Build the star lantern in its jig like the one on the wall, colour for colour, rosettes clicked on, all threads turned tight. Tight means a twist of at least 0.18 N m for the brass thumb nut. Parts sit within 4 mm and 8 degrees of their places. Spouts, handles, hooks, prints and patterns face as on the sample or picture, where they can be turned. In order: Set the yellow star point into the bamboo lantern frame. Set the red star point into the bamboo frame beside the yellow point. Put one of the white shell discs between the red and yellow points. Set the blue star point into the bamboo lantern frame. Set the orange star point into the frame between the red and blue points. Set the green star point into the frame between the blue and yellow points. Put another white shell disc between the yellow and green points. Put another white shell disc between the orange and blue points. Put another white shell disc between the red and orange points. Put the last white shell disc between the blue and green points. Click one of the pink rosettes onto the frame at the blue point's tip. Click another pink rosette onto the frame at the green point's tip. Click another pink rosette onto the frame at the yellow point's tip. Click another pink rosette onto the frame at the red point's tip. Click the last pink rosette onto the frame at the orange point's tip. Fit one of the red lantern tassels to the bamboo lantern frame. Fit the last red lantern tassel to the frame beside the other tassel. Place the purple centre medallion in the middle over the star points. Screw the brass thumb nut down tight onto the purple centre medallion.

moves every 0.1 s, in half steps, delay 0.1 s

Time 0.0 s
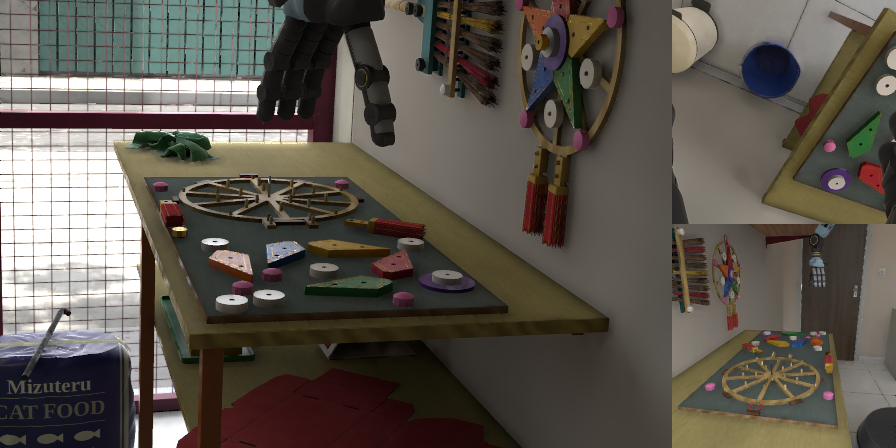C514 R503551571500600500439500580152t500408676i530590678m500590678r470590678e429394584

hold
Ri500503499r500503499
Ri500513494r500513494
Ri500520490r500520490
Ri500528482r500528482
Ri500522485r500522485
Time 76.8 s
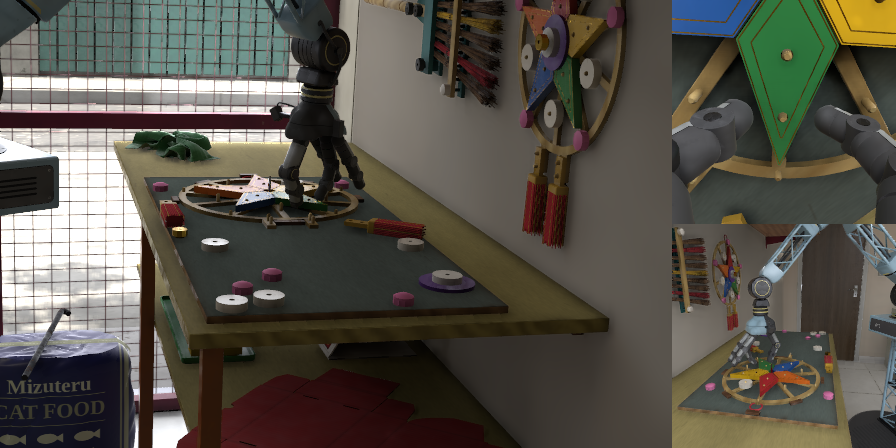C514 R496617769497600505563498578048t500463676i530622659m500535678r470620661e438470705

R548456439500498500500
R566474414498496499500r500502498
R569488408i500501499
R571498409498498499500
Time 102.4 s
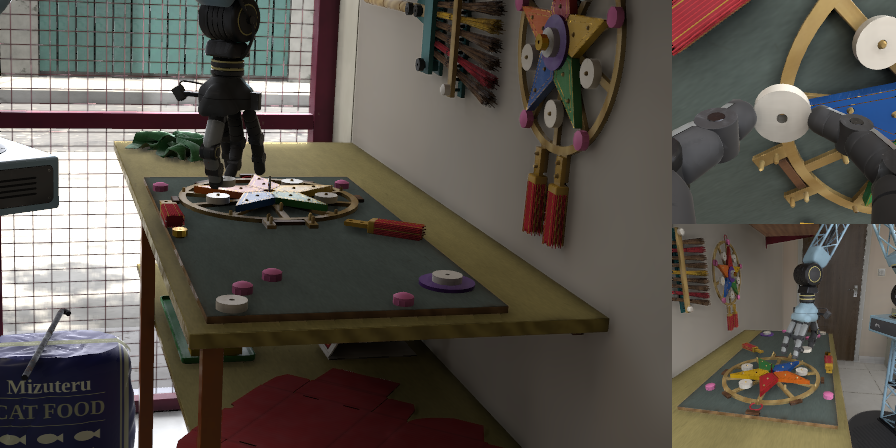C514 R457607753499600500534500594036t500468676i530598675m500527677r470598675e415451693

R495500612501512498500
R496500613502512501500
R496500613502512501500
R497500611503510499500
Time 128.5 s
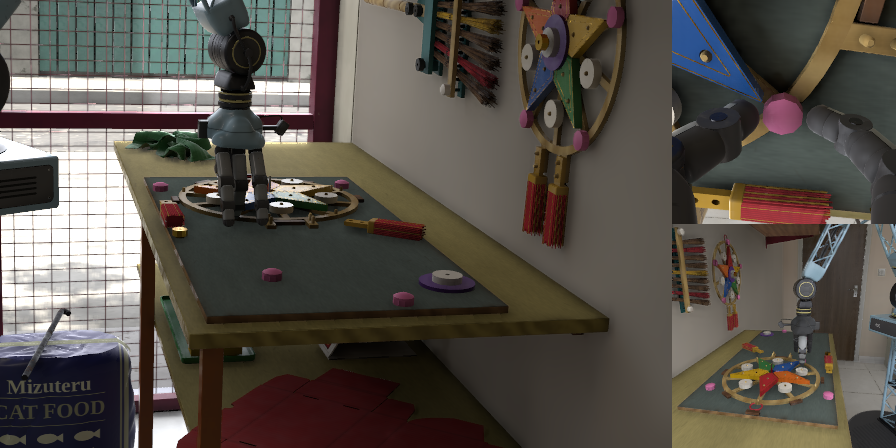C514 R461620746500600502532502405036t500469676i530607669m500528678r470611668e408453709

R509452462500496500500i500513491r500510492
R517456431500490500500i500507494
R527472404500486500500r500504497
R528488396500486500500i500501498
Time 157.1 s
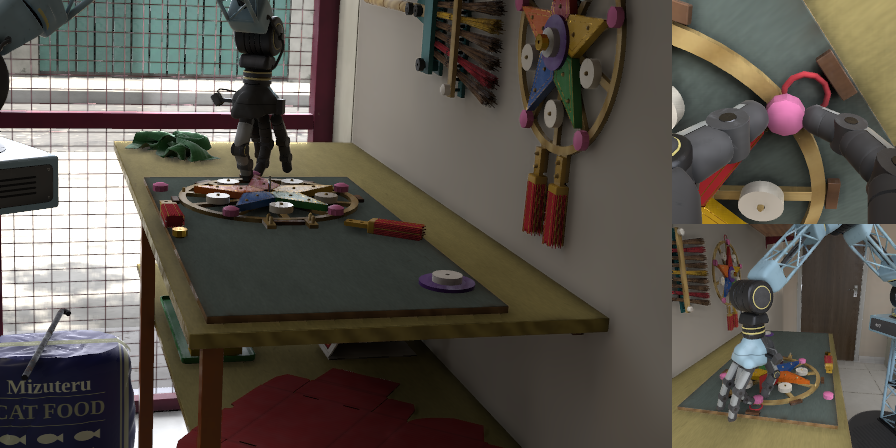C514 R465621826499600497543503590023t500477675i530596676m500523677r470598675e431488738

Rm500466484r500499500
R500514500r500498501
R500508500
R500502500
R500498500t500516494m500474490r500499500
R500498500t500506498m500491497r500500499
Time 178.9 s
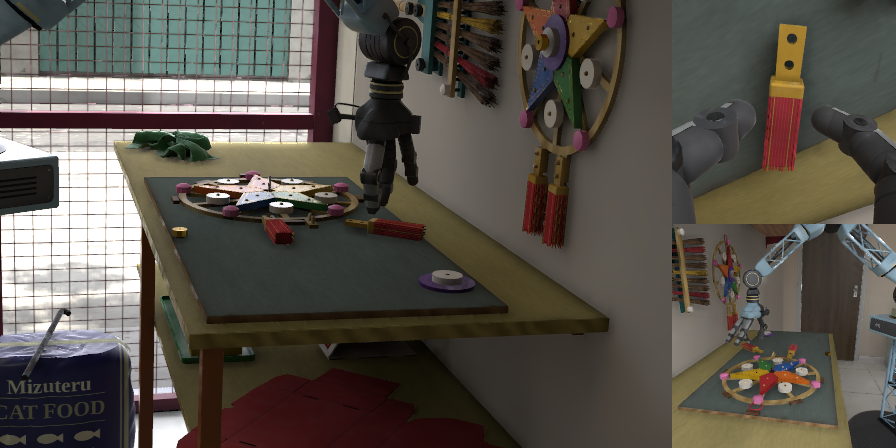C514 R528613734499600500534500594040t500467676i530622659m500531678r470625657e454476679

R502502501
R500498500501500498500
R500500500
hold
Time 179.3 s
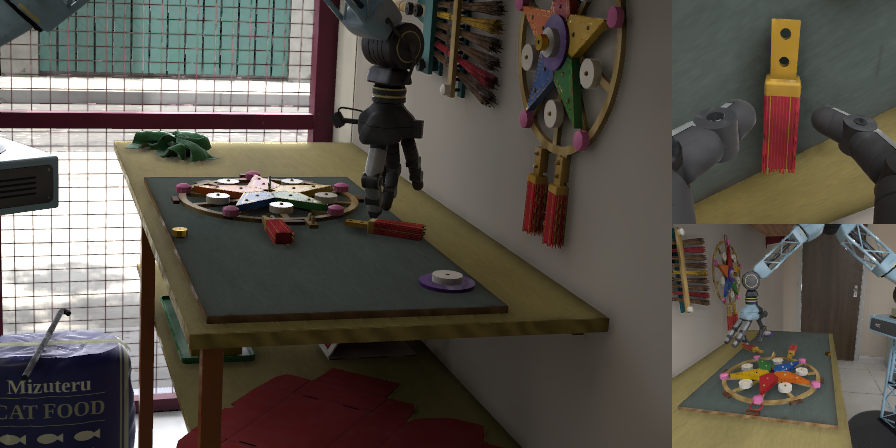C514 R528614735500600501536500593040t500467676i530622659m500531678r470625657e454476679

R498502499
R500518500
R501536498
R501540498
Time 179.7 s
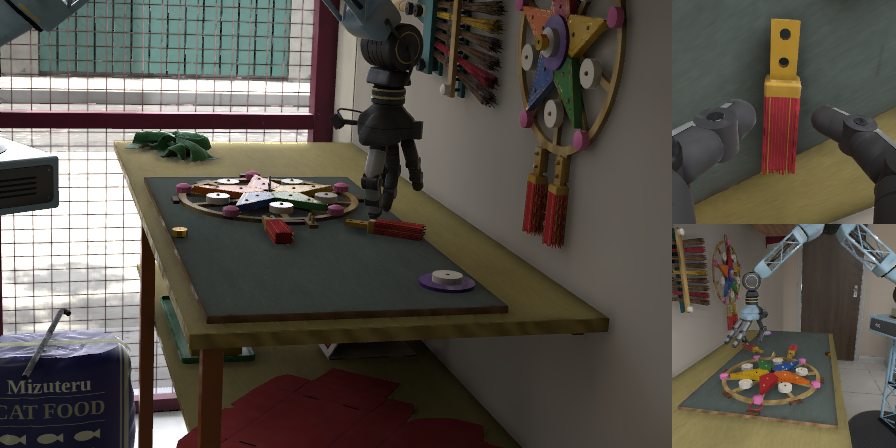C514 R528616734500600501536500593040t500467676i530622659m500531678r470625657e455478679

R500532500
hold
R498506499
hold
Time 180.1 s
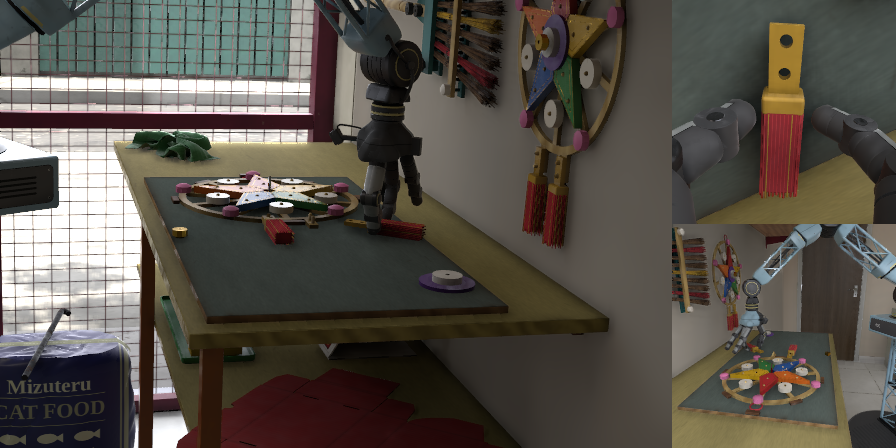C514 R528621734500600501536500593040t500467676i530622659m500531678r470625657e456479680

R500500500t500504500i500503498m500497500
Rt500507500m500493500
Rt500510500m500490500
Rt500504500m500496500
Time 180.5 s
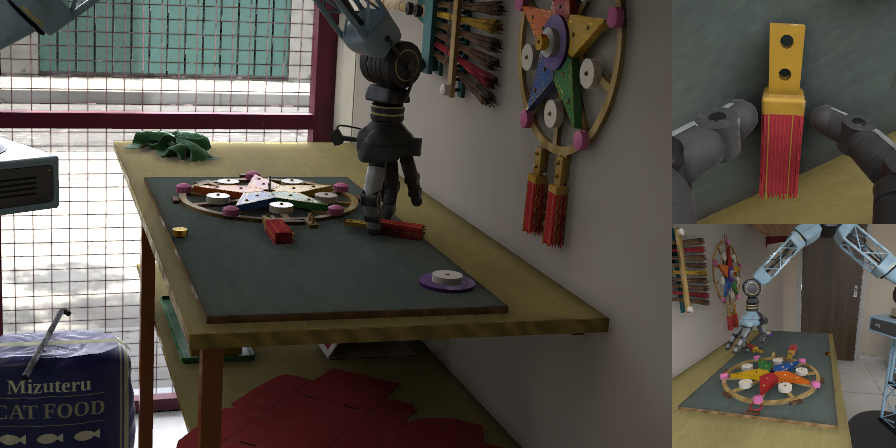C514 R528621734500600501536500593032t500471676i530624658m500527678r470625657e456479680

Rt500506499i500499501m500493498r500498502
Rt500511496i500493506m500483494r500493506
Rt500517493m500474489
Ri500492506r500492506
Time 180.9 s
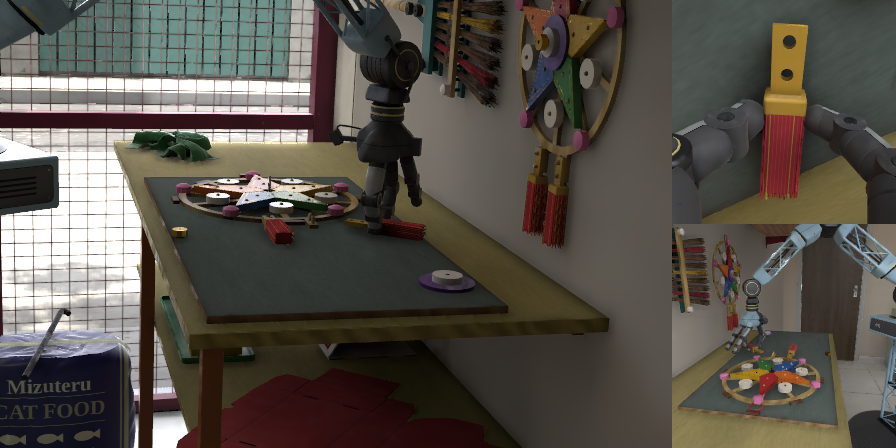C514 R528621734500600501536499593024t500475676i530621660m500522678r470621660e456479680

R500488500t500517494i500492506m500475490r500492506
R498468499500502500500i500492506r500492506
R494452499500512500500i500492505r500492505
R484450497500526500500i500492505r500492505
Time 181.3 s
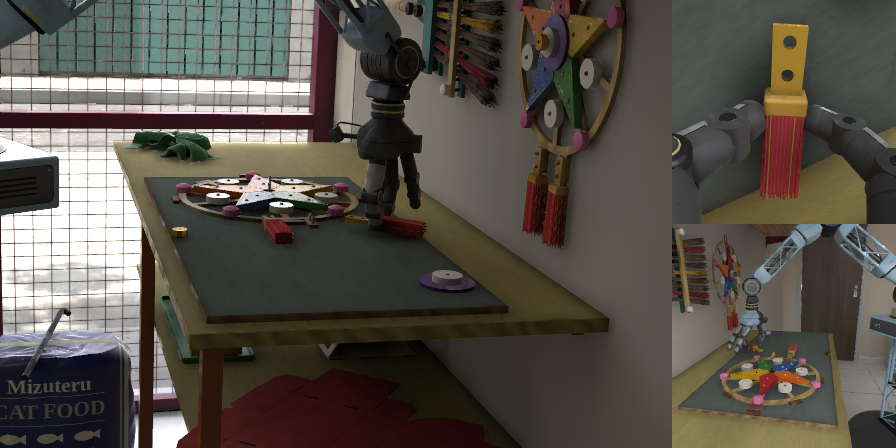C514 R528618734500600501537499593023t500476675i530612667m500522677r470612667e454476680

R473460496500538500500i500492505r500492505
R463468494500542500500i500492505r500492505
R454480494499542502500i500492505r500492505
R451488493499540502500
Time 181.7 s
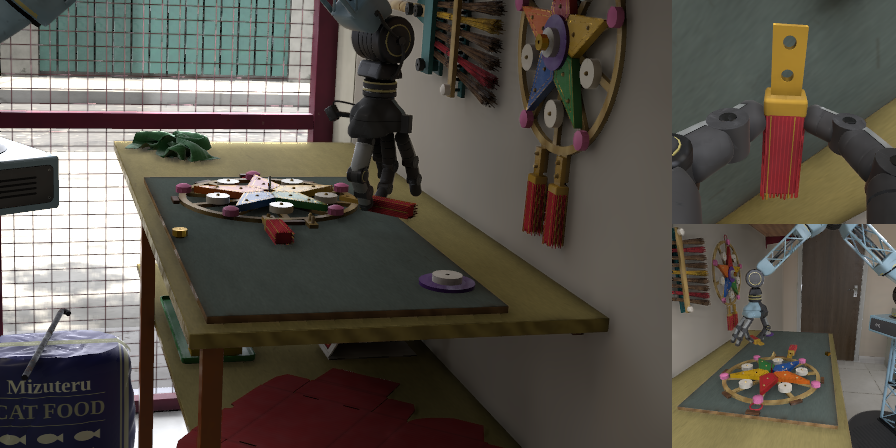C514 R522610733501600501559499580023t500476675i530602673m500522677r470602673e446469681

R450494494499540502500
R449498492500540500500
R449500492500540500500
R451502493500540500500
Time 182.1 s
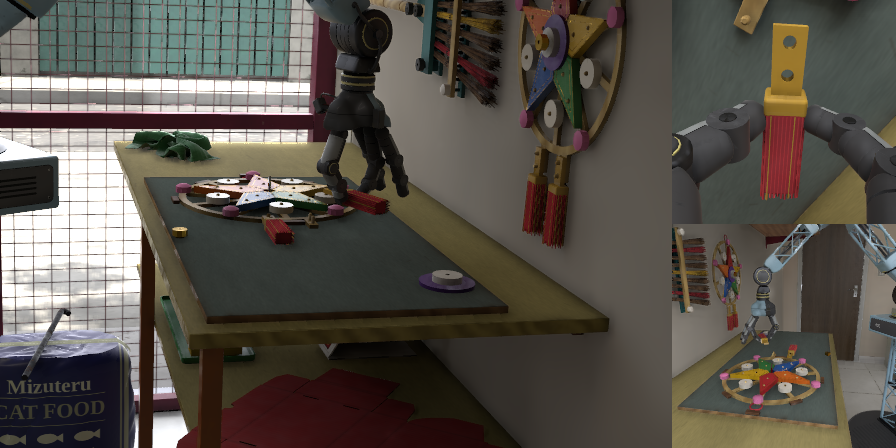C514 R512609732500600501580499560023t500476675i530598676m500522677r470598676e438463684

R451506493499540502500
R452512493499542502500e476486509
R463522494499536502500
R480530495500526500500
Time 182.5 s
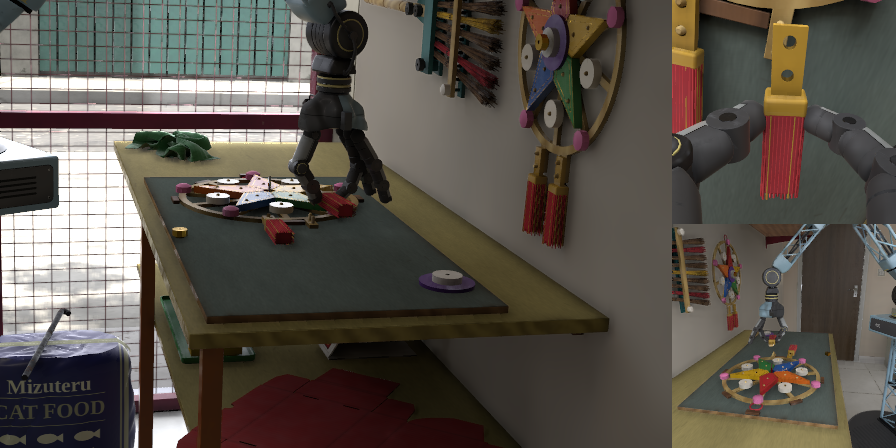C514 R502611730500600500594500535023t500476675i530598676m500522677r470598676e433460686

R494528499500514500500
R498516499500506500500
R500504500
hold
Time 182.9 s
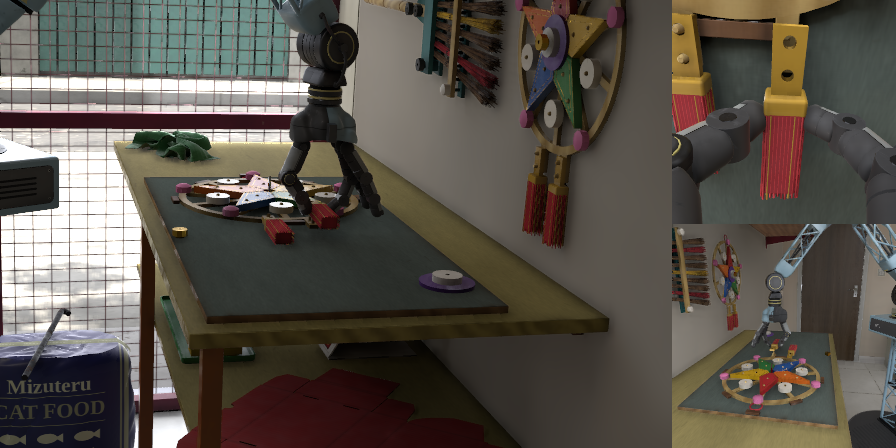C514 R501615730500600501597500525023t500476675i530598676m500522677r470598676e434461688

hold
hold
R498504499499500497500
R497512501498500495500
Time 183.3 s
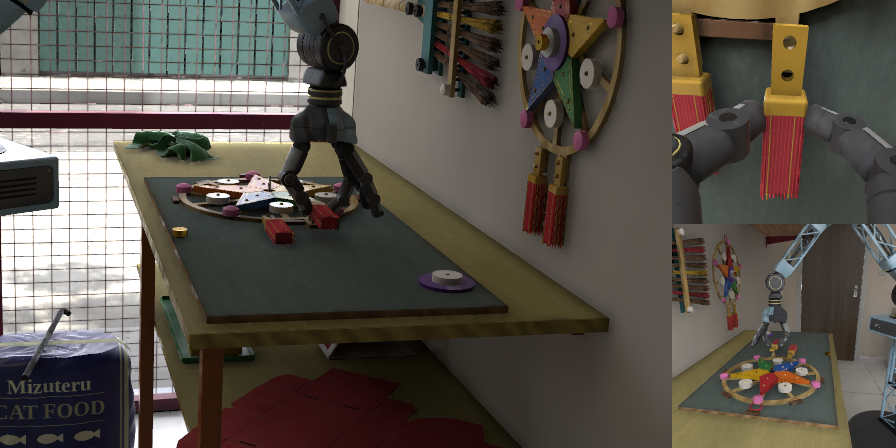C514 R501615730500600501597500526023t500476675i530598676m500522677r470598676e434461688

R497514501
R498512499
R501512498
R500514500
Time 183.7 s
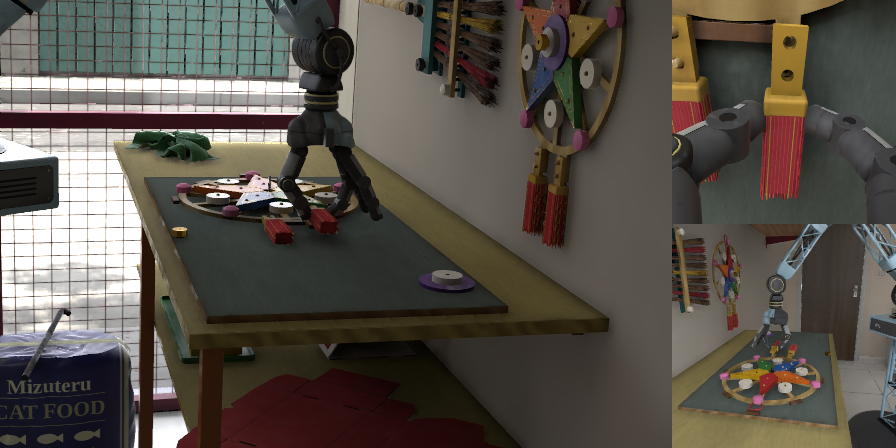C514 R500618730502600500597498526023t500476675i530598676m500522677r470598676e435462690

R499518502
R500518500
R500512500
hold
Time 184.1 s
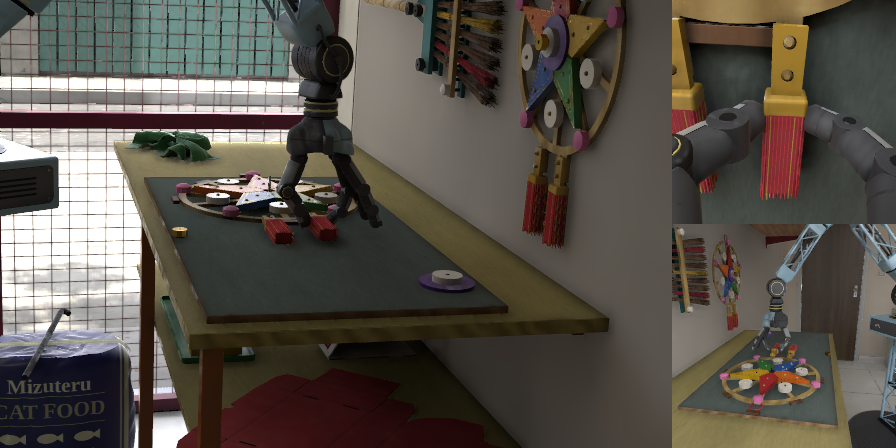C514 R501622730502600500597498526023t500476675i530598676m500522677r470598676e437464691

hold
R498500499t500512496i500500499m500480493
Rt500504499i500500499m500493498
Rt500499500i500501500m500501500
Ri500501500
Rt500499500
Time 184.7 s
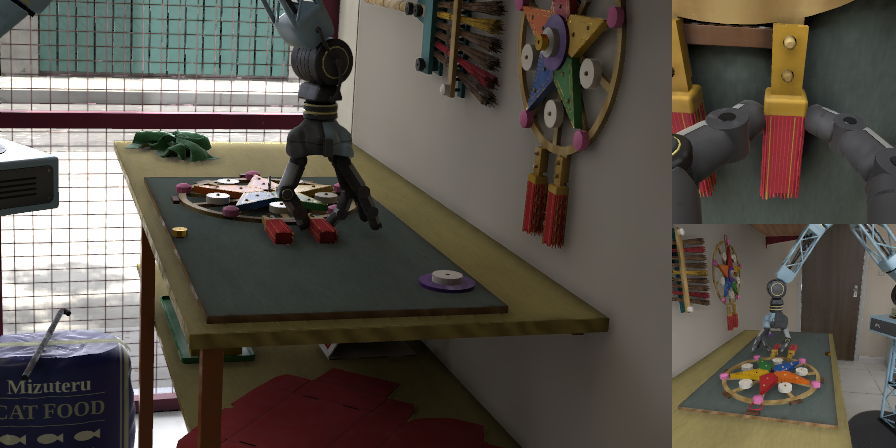C514 R500622730502600500597498526026t500475675i530599675m500524678r470598676e437463691

Rt500499500m500500499
Rt500497500m500502500
Rt500496500m500503500
Rm500503500
Ri500511494r500511494
R500496500t500498500i500516490r500518488
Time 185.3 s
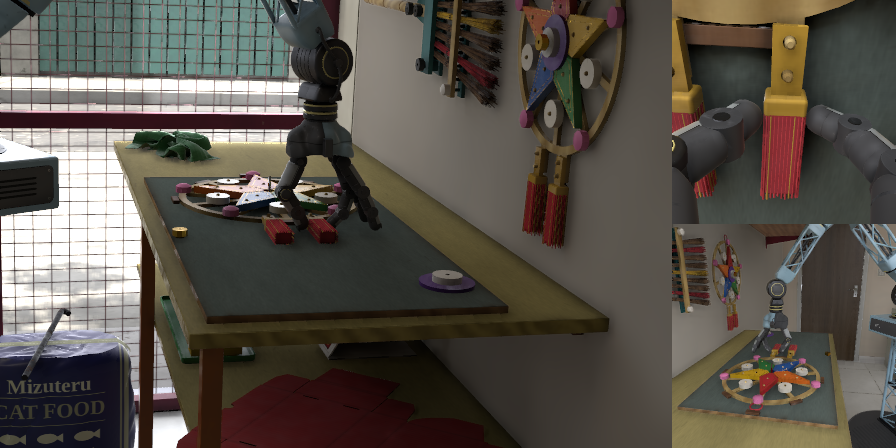C514 R500622730502600500597498526033t500471676i530598675m500527678r470598675e437464691

R500478500t500495500i500519487m500505500r500518488
R505456494t500492500i500516488m500508500r500515488
R522440471500498500500t500492500i500512491m500508500r500511491
R544440443i500507494
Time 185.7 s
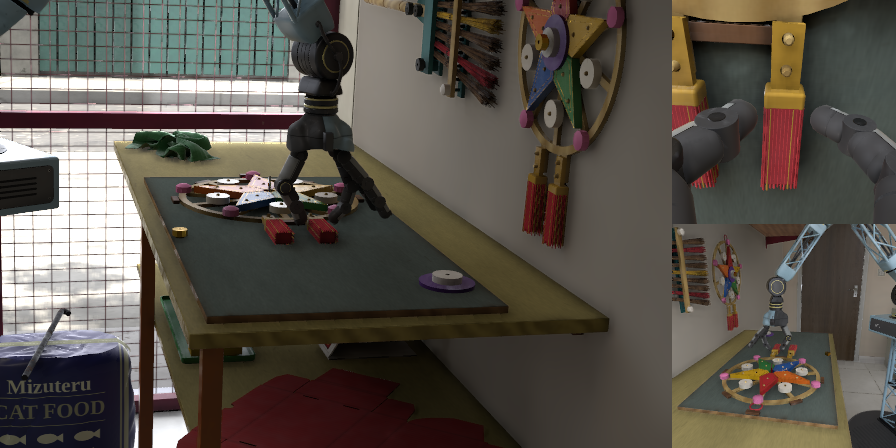C514 R501616729503600500597498526044t500466676i530619662m500533678r470618662e433460688

R562460418501498503500i500503497r500504496
R567482408501498503500i500502498r500502498
R569498402499496502500i500505496
R571500403
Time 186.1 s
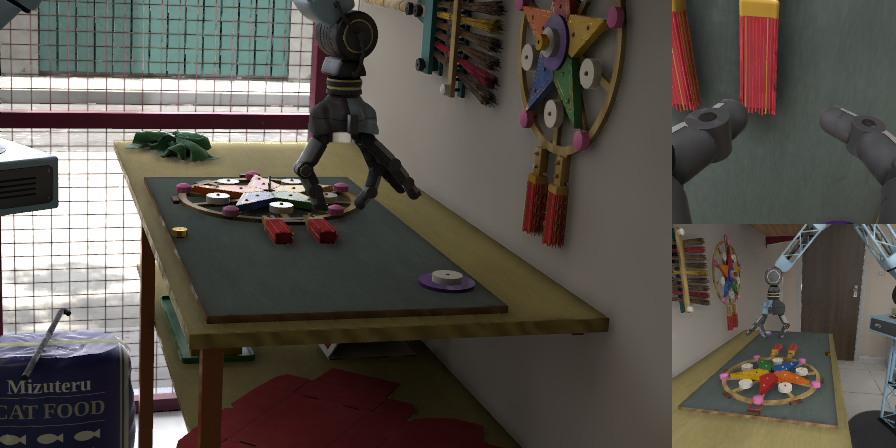C514 R513609713501600500596499528051t500462676i530621660m500536678r470624657e437461677

R571500403500498500500i500503497r500501500
R571500403500498500500e537522444
R571500403500496500500
R570500405
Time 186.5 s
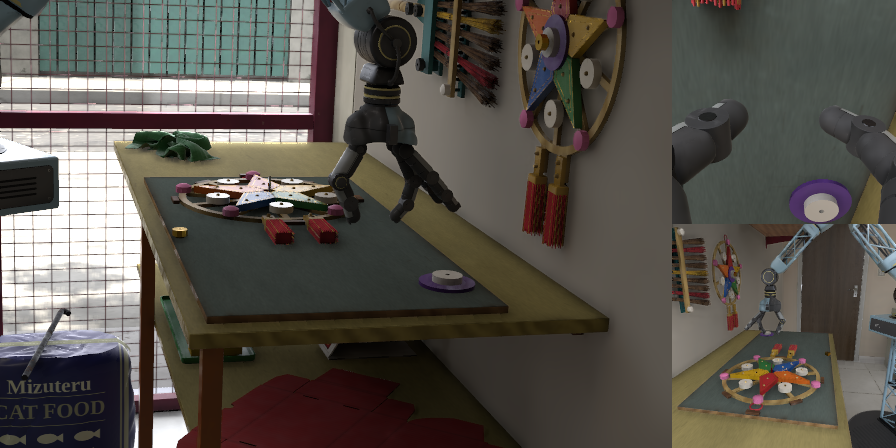C514 R528609693501600500595499530052t500461676i530625657m500536678r470625656e444465667

R570502405500498500500
R569502404500498500500
R569504404500496500500
R565508411
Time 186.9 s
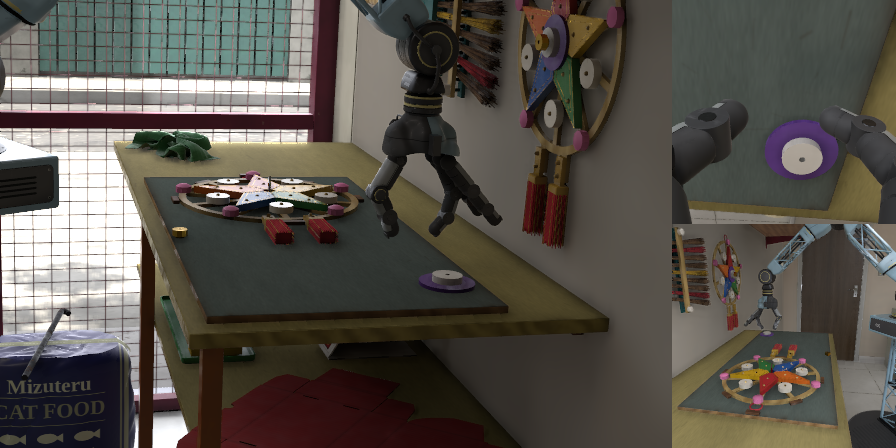C514 R542609674500600500595500532052t500461676i530625657m500536678r470625657e451472657

R551520433
R533526458
R513520482
hold
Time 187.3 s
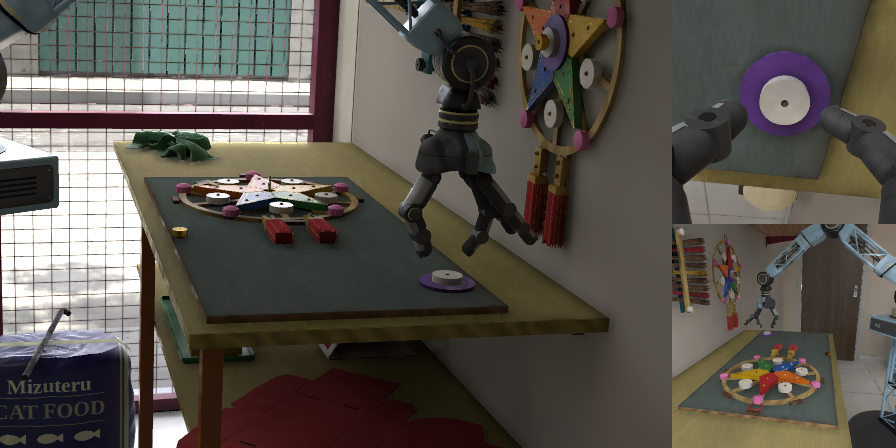C514 R551613661500600501594500533052t500461676i530625656m500537678r470625657e457478652

hold
hold
hold
R500506500500504500500
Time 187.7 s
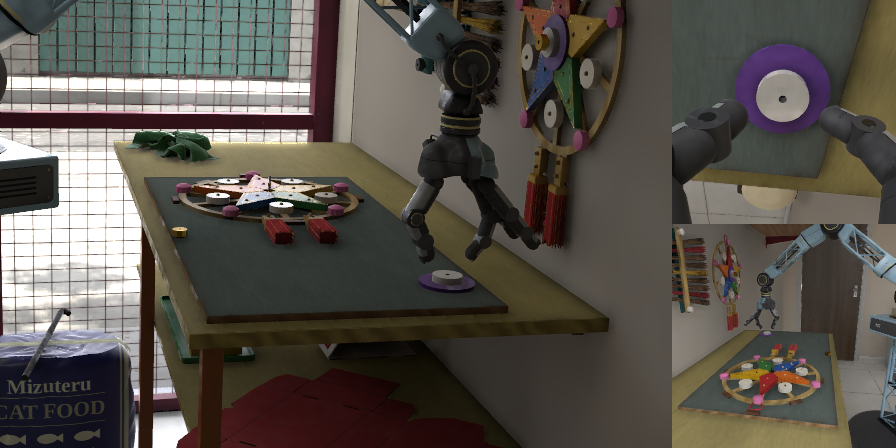C514 R551613661500600500594500533052t500461676i530625656m500537678r470625657e457478653

R498512499501512498500
R497520501501522498500
R497522501501528498500
R497522501501526498500
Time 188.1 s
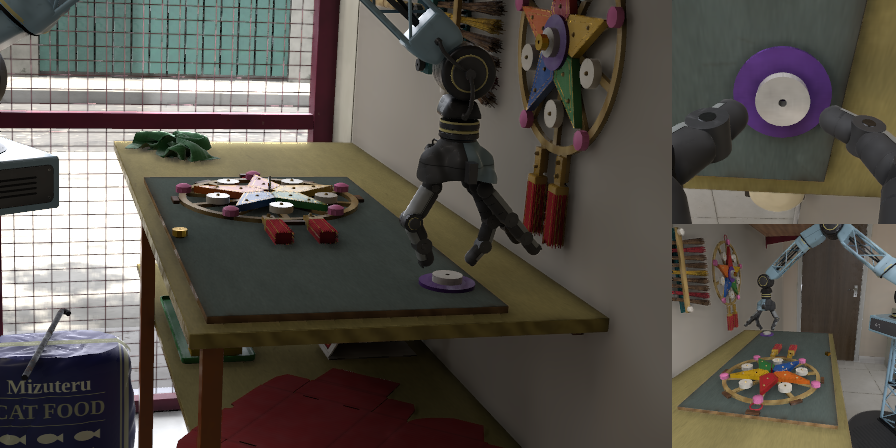C514 R551616661501600501597499522052t500461676i530625656m500537678r470625657e458479654

R500520500501520498500
R499518497
R500518500500504500500
hold
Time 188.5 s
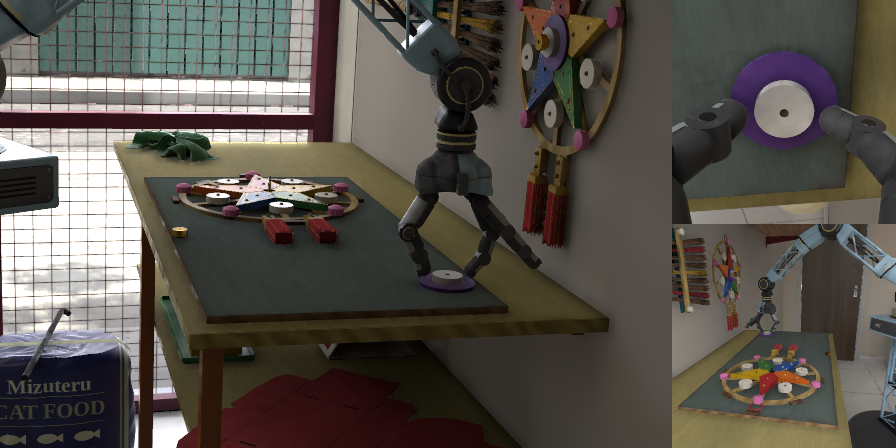C514 R551620661502600501599498511052t500461676i530625656m500537678r470625657e459481655

R500504500
Rm500501501
Rt500503500m500498501
Rt500505500m500494500
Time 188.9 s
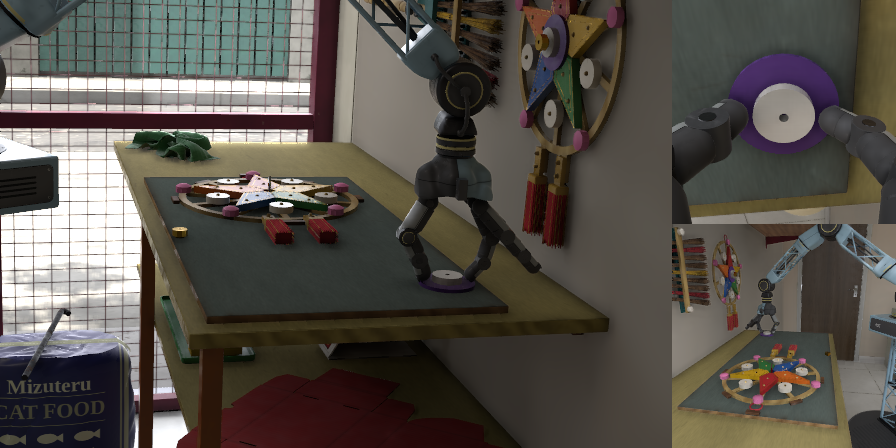C514 R551621661502600501599498511051t500462676i530625656m500536678r470625657e459481655

Rm500496500
Rt500501500m500495500
Rt500499500m500496500
Rm500496500
Rm500496500
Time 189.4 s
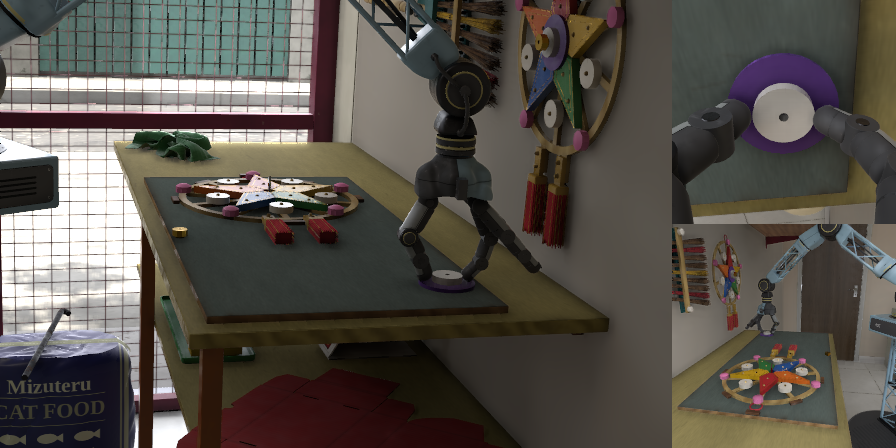C514 R551621661502600501599498511044t500463676i530625656m500530678r470625657e459481655

Rt500501500m500499500
Rt500504499i500498502m500495499r500499501
Rt500508498i500493506m500490497r500495504
Rt500511497m500486496r500491508
Ri500492506
Ri500492506r500492506
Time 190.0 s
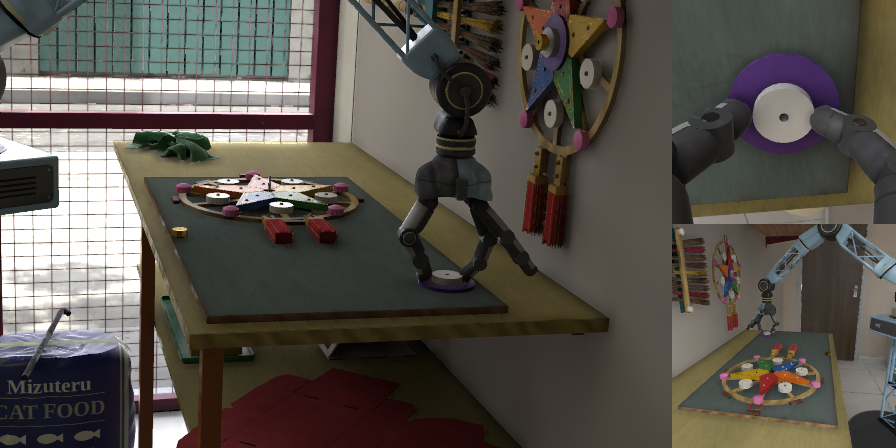C514 R551621661502600501599498511042t500464676i530618662m500529677r470618663e459481655

Ri500492506r500492506
R499490502i500492505r500492506
R499468502i500492505r500492505
R497438507500496500500t500510498i500492505r500496503
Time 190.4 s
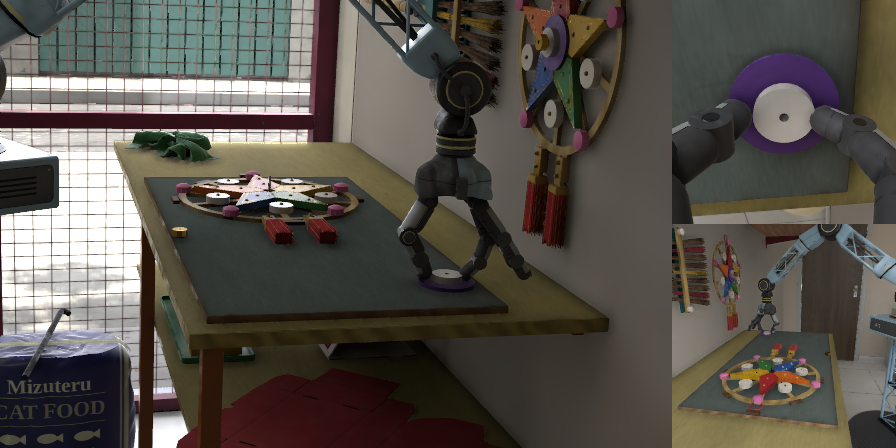C514 R551619661502600501599498511042t500464676i530608669m500529677r470609670e458480655

R490410517500492500500i500492505
R477406540500486500500i500492505r500498501
R461422566500480500500i500493504r500500499e450450517
R450452585499478502500e456458524
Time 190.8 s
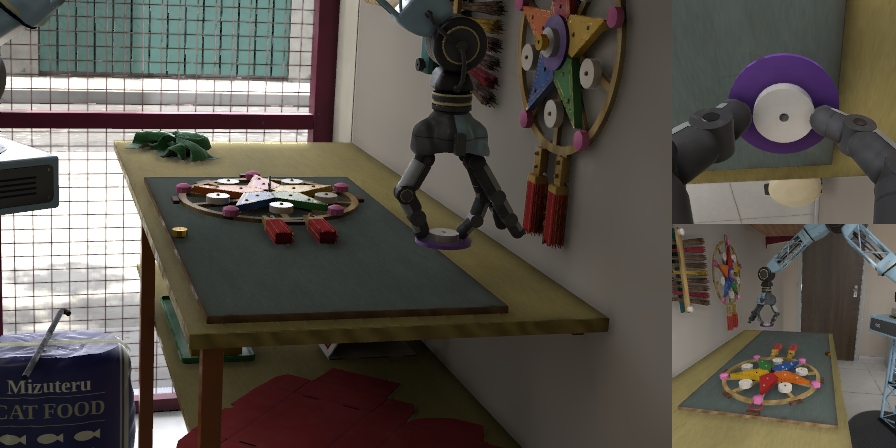C514 R547602668502600501598497520042t500464676i530599675m500529677r470603673e449470657

R443478595499476502500e463466532
R441494600499476502500e470472537
R440500602499476502500e472478536
R441498600499478502500e475480535
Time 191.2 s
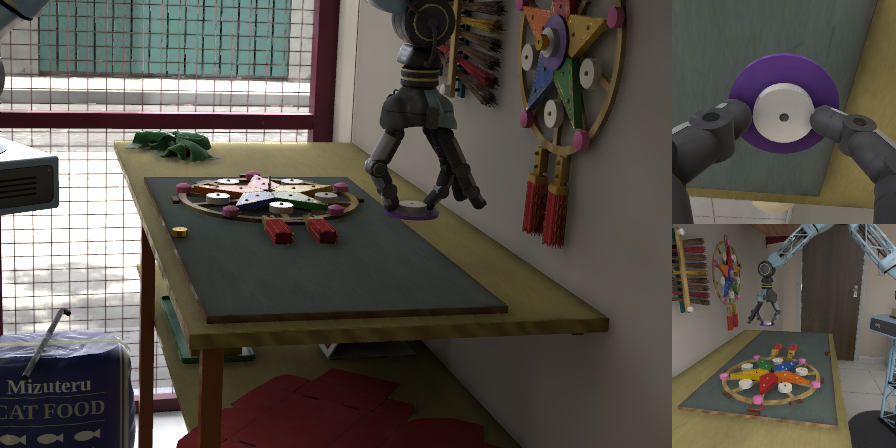C514 R535599688502600501593498536042t500464676i530597676m500529677r470602674e442463664

R438500601499478502500
R440500602500476500500
R440500602500476500500
R441498600502476501500
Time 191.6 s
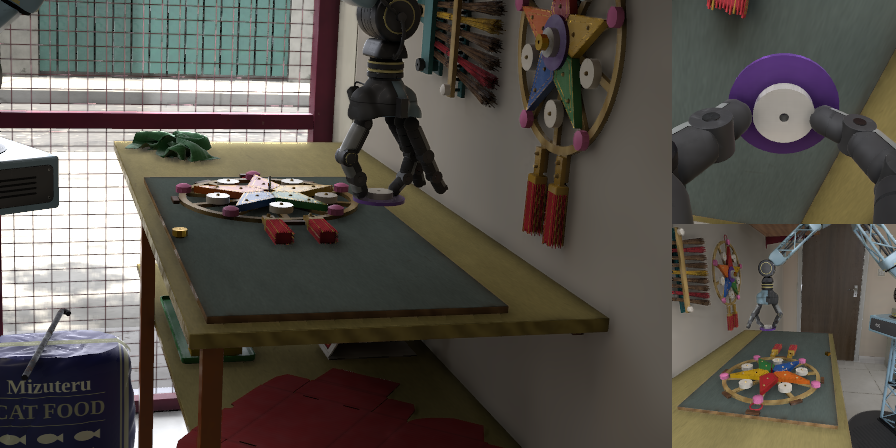C514 R522599709502600500586498551042t500464676i530597676m500529677r470602674e437460672

R438498601501478503500
R441498600499478502500
R440500602500476500500
R441500600502476501500
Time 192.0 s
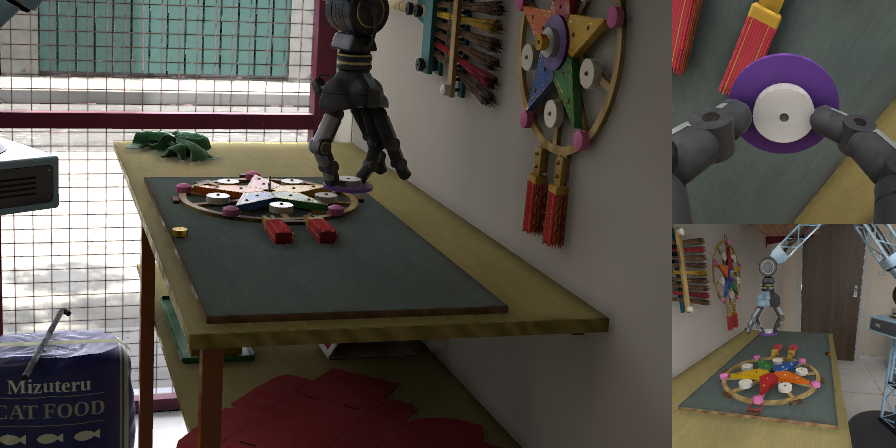C514 R510599729501600500577499564042t500464676i530597676m500529677r470602674e433458680

R439500599502476501500e490500531
R440500602499478502500e493502534
R440500602499478502500
R441500600502476501500
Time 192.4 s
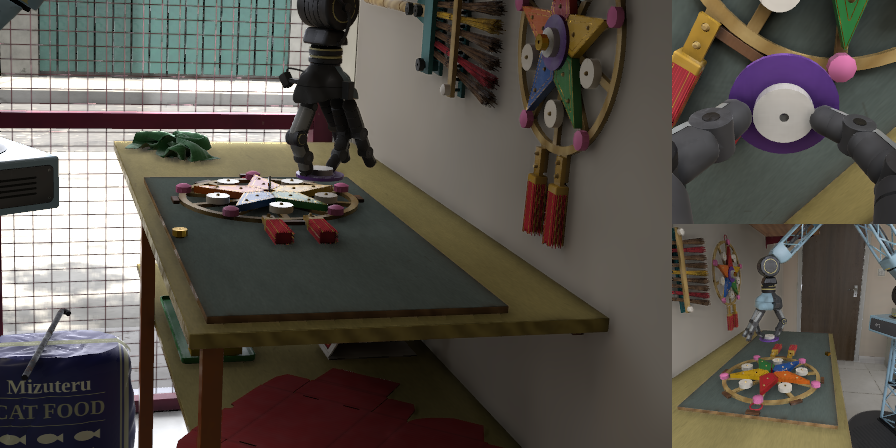C514 R497599750500600500565500576042t500464676i530597676m500529677r470602674e431458688

R439500599502476501500
R439500599502476501500
R440500602500478500500
R445504596500480500500
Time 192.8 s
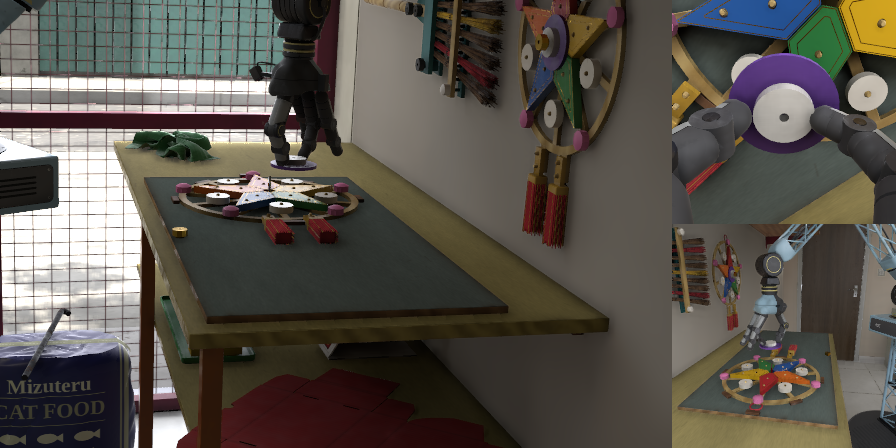C514 R485600770500600500552500586042t500464676i530597676m500529677r470602674e429460697

R447508590502482501500
R460522567502488501500
R477534540500494500500
R489534515500496500500
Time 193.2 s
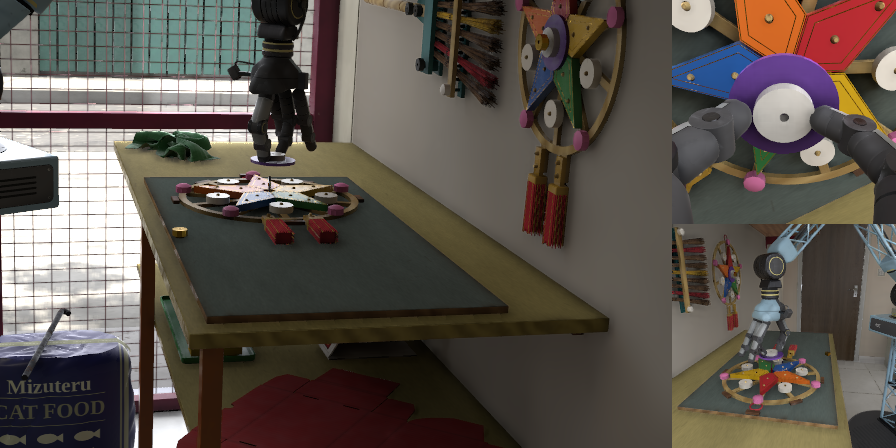C514 R477603785500600500544500590042t500464676i530597676m500529677r470602674e430464706

R497518503
hold
hold
R500500500
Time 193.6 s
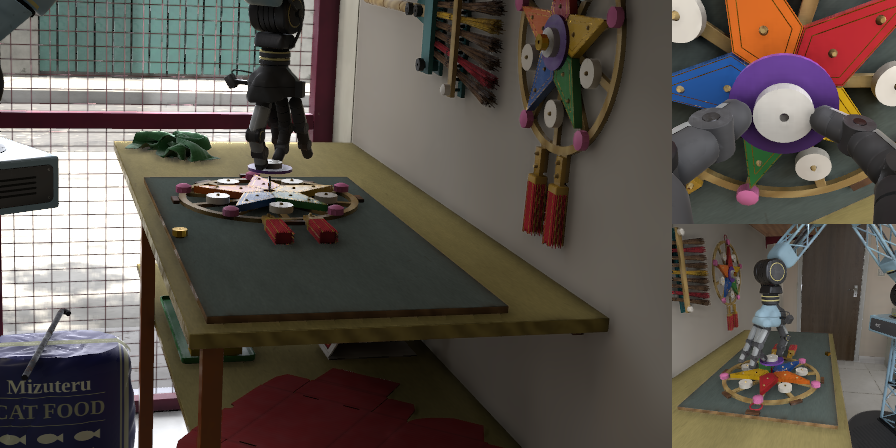C514 R476606785500600501543500590042t500464676i530597676m500529677r470602674e431465706

R500502500
R500508500503500499500
R500514500
R501512498
hold
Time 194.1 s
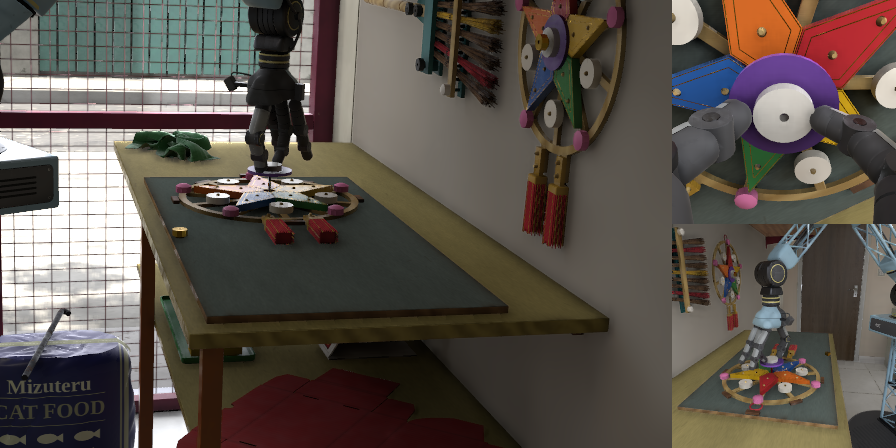C514 R476608785500600502543498590042t500464676i530597676m500529677r470602674e431465707

hold
hold
R500504500
R500508500
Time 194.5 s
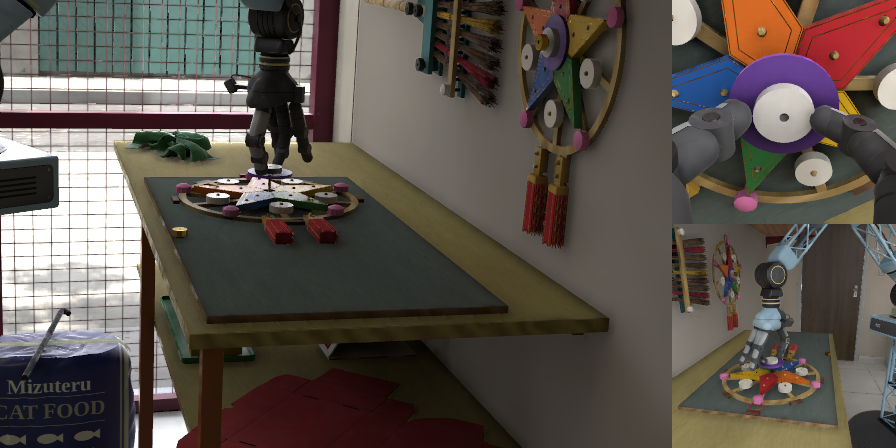C514 R476608785500600502543498590042t500464676i530597676m500529677r470602674e431465707

R500514500
R500518500
R498522499
R500524500
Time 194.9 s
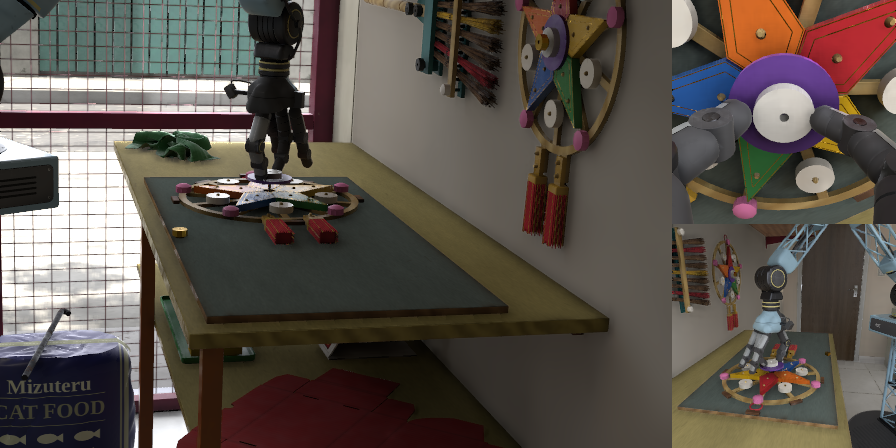C514 R476612785500600502543499590042t500464676i530597676m500529677r470602674e433467708

R500522500e512512503
R500520500501500498500
hold
R498504499
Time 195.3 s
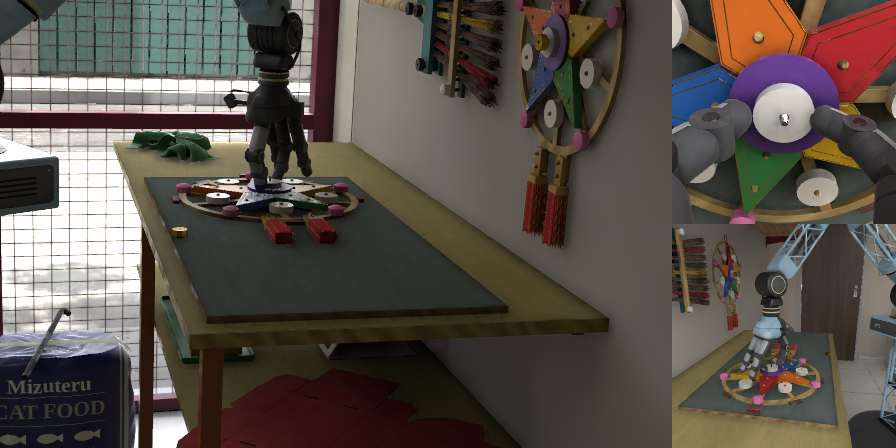C514 R476616785501600502543498590042t500464676i530597676m500529677r470602674e434469709

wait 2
R500500500
Rt500505499m500493499r500503498
Rt500500501m500499500r500501500
Rt500499500m500501500
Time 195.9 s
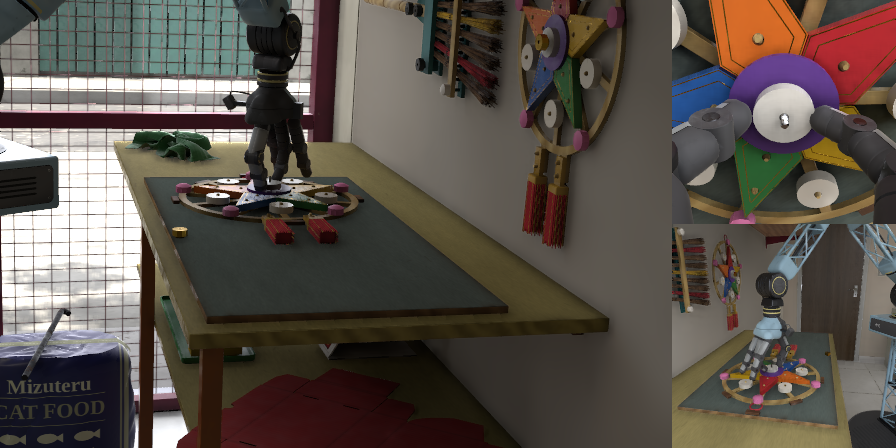C514 R476616785501600502543498590042t500464676i530597676m500530677r470601675e434469709

hold
Rt500499500m500501500
Rt500498500i500502499m500502500
Rt500495500i500506497m500506500r500505497
Rt500496500i500515491m500507500r500513491
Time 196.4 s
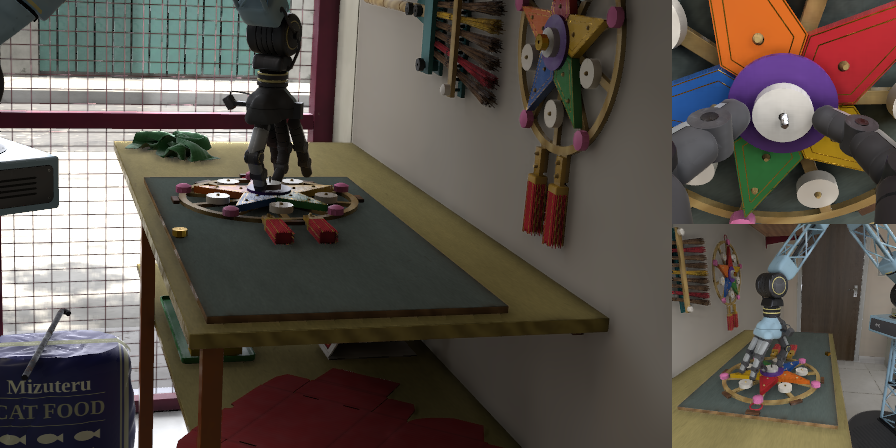C514 R476616785501600502543498590048t500462676i530599675m500533678r470603673e434469709

Ri500520487r500515489
Rt500499500i500519487r500510493
R500488500t500504500i500515488m500496501r500513489
R499468497t500505500i500508493r500509492
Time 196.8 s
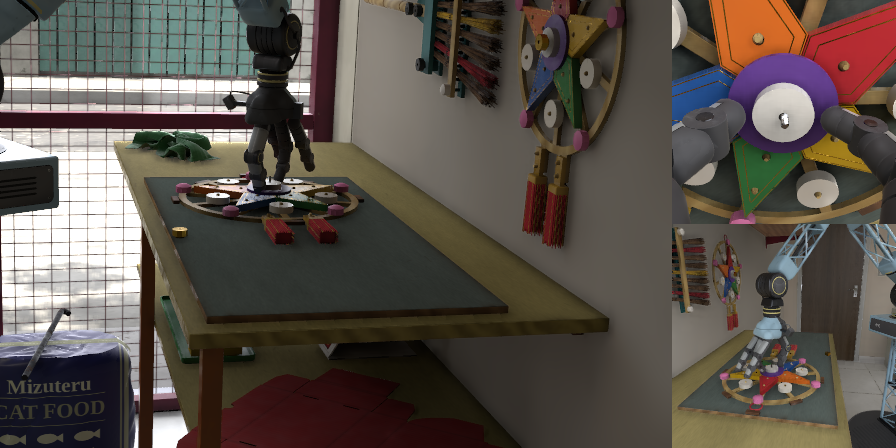C514 R476615785501600502543498590054t500460676i530620661m500537678r470619662e434469709

R490458478500496500500t500505500
R474462442500490500500t500505500m500495500
R460476411499484502500t500505500m500495500
R453488397499480502500t500503499i500499501m500494498r500504496
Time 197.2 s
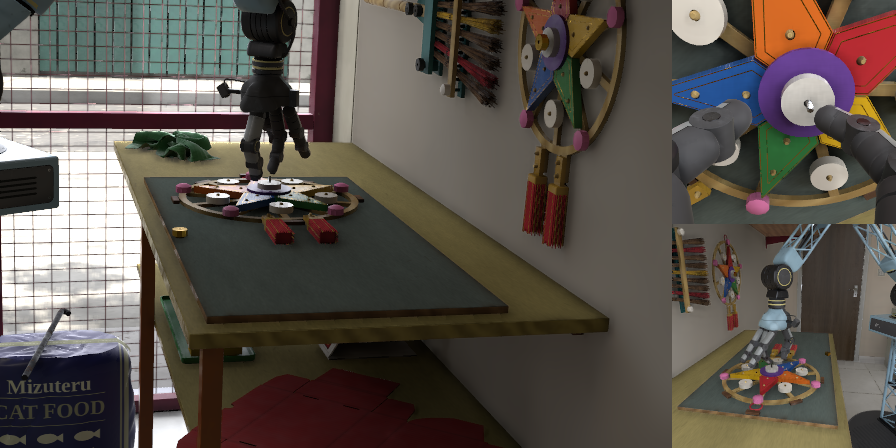C514 R472608775501600502537498593042t500466676i530624657m500531678r470620661e428461700

R454496395497480501500t500501500i500501500m500498500r500505495
R454500395497478501500t500502500r500503497
R453498397499478502500r500503497
R453500397499478502500
